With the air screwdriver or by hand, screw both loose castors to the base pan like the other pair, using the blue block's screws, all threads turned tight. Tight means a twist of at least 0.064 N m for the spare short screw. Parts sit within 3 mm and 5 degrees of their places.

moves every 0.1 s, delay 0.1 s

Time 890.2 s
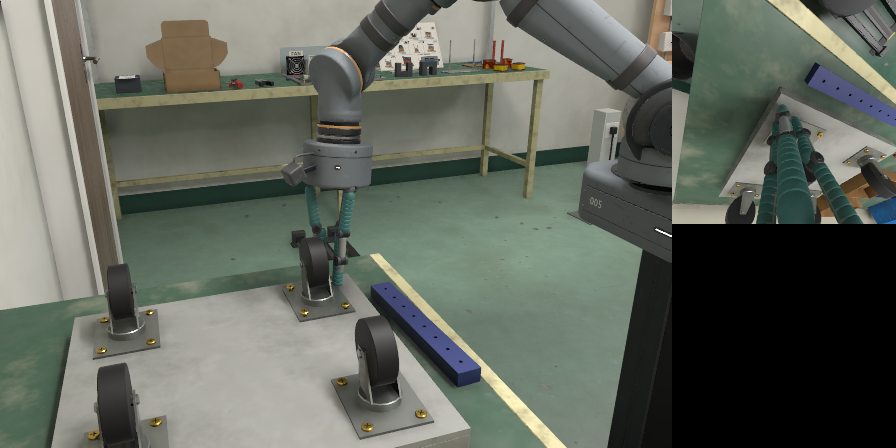C521 R492596449493599486600507503020e543489440

R500500500500499501500
R500500499500501500500
R500500500500502500500
R500500500500502500500
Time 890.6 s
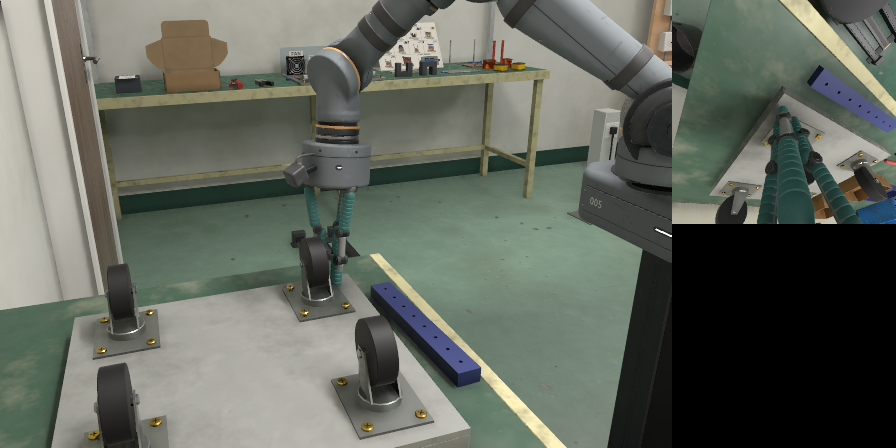C521 R492596449493599486600508506015e542490440

R500500500500502500500
R500500500500505500500
R501500499500521500500
R502500498500538500500
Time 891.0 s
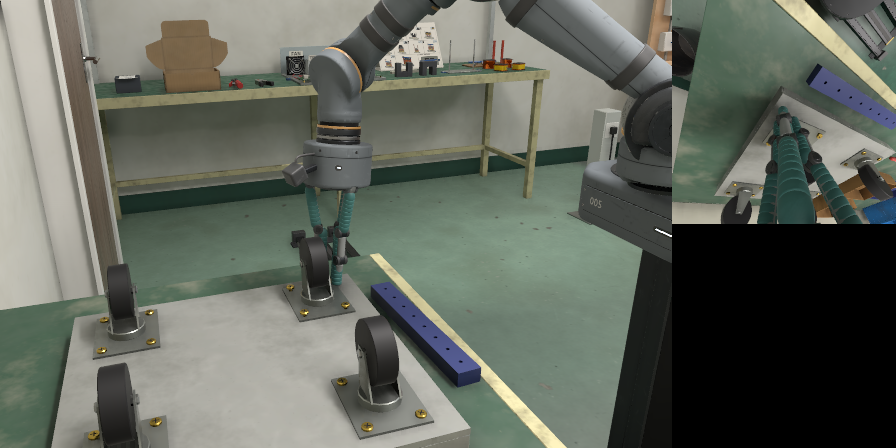C521 R492596449492599487600508498014e543490440

R502500497500546500500e514498488
R502500497500548499500
R501500497500548499500
R501500497500544500500
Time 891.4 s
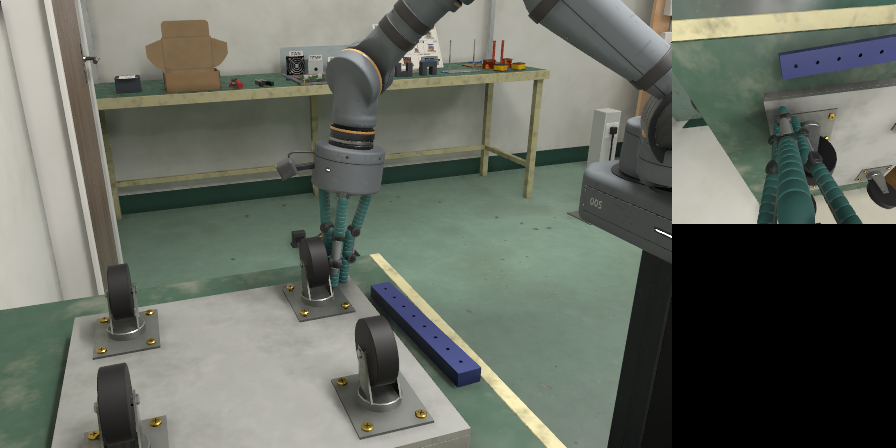C521 R493596448485599495576508435014e548488435

R500500498500527500500
R500500500499507500510
R500500502499485500505
R501500503500466500500
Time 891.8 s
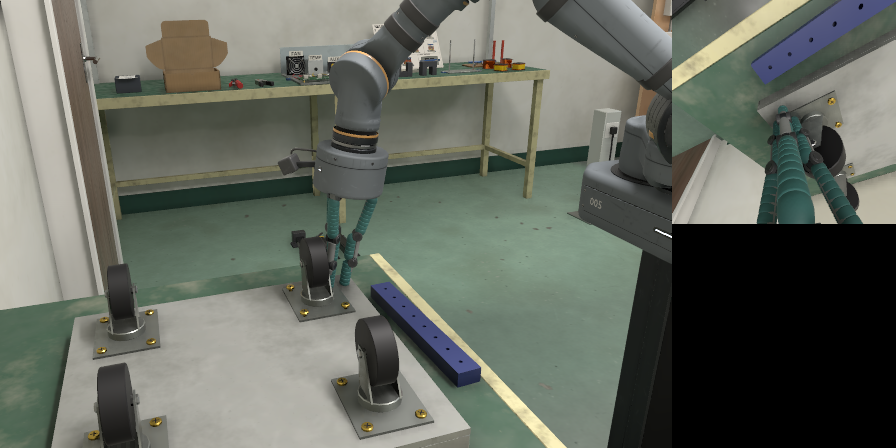C521 R493596447484599499555508417019e550487432

R499500503500454500500
R497500503499450500500
R496500503499448500500e486507514
R496500503500451500500e485508511
